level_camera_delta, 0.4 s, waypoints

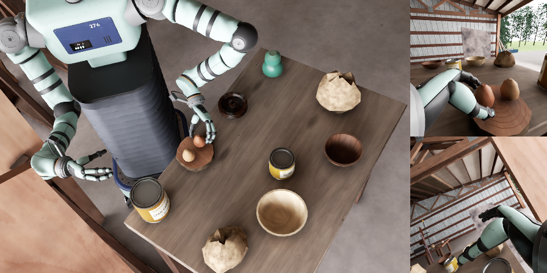R -433 1038 604, 93 11 36, 38 -32 -87, 81, tips 13 -10 103, 18 89 104, 3 90 105. L -195 1262 803, -28 68 -68, -83 19 52, 58, tips 13 -5 105, 18 -75 106, 4 -76 105. Camera 1318, -12 84 53, 99 14 0

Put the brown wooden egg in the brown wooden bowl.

R500500500500500500500 L499502498500500500472t500486500i500516500m500517500
